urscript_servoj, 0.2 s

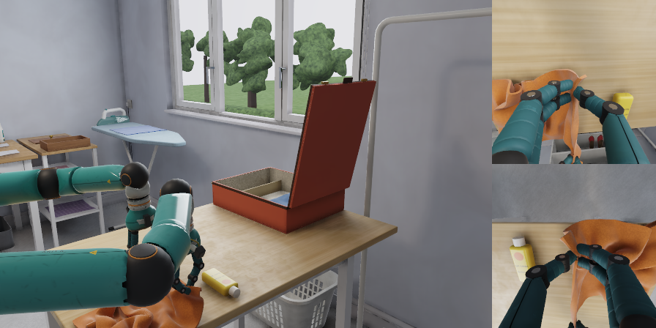R joints 97 60 -60 94 -96 93 52, 566 -187 100, 8 1 -100, -100 -5 -8, 0, tips 0 -4 145, 12 11 146, -12 12 146. L joints 103 34 -59 81 -103 98 63, 564 15 102, 9 -1 -100, 99 -6 9, 0, tips 0 6 146, 12 -9 146, -12 -10 146. Torso joints 397. Base. Camera 106 -956 624, 62 74 -25, 76 -65 -1
servoj([1.6884, 1.0432, -1.0397, 1.6361, -1.6789, 1.6296, 0.9000]) # right
rq_move(255) # right
set_thumb([0.000, -0.004, 0.145]) # right
set_index([0.012, 0.011, 0.146]) # right
set_middle([-0.012, 0.012, 0.146]) # right
servoj([1.8059, 0.5939, -1.0383, 1.4121, -1.8050, 1.7128, 1.1025]) # left
rq_move(255) # left
set_thumb([0.000, 0.006, 0.146]) # left
set_index([0.012, -0.009, 0.146]) # left
set_middle([-0.012, -0.010, 0.146]) # left
set_torso([0.397])
set_base([0.000, 0.000, 0.0000])

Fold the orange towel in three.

servoj([1.7085, 1.0533, -1.0299, 1.6742, -1.6894, 1.6420, 0.9402]) # right
set_thumb([0.000, 0.023, 0.127]) # right
set_index([0.012, -0.010, 0.136]) # right
set_middle([-0.012, -0.009, 0.136]) # right
servoj([1.8230, 0.6187, -1.0333, 1.4537, -1.8161, 1.7298, 1.1374]) # left
set_thumb([0.000, -0.023, 0.127]) # left
set_index([0.012, 0.013, 0.135]) # left
set_middle([-0.012, 0.011, 0.136]) # left
